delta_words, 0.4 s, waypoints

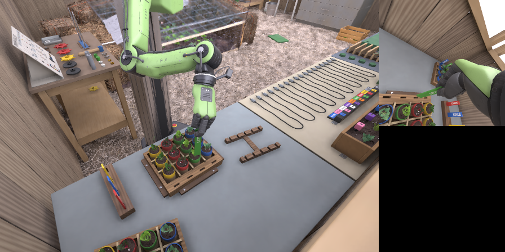R 24 422 415, -27 96 -10, 12 -7 -99, 0, tips 14 38 125, 23 51 126, 6 55 125, -10 43 56. Base. Camera 1485, -1 69 72, 100 2 0

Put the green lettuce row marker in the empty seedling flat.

R right 15 down 62 ccw 11 close 1t506518494i499496498m500495498r500500500 B500500500
